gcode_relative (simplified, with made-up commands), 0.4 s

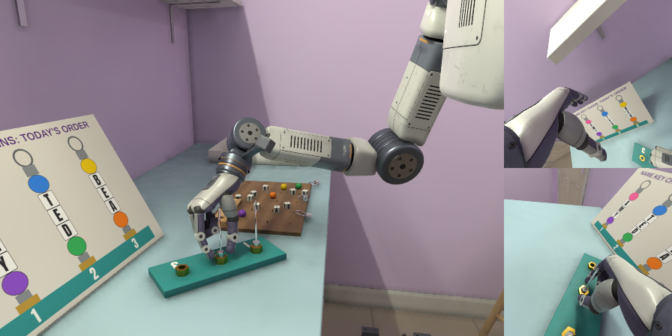R 478 -51 41, -23 25 -94, 74 67 0, 14, tips 15 27 125, 15 66 126, 7 45 68, -10 42 61, -22 40 55. L 625 -19 495, 0 0 -100, -100 0 0, 96, tips 15 12 123, 21 -106 124, 4 -106 125, -13 -107 122, -28 -104 102. Camera 281 565 364, 21 -94 -26, -98 -21 -2

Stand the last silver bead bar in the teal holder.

T1 G91 G1 X16.1 Y-17.8 Z14.5 A0.0 B0.0 C0.0 S12.3
T1 M100 (thumb) 0.7 1.3 0.1
T1 M100 (index) 0.1 -1.9 0.0
T1 M100 (middle) 0.0 -1.0 4.5
T1 M100 (ring) 0.0 0.1 1.8
T1 M100 (little) -0.2 0.1 1.2
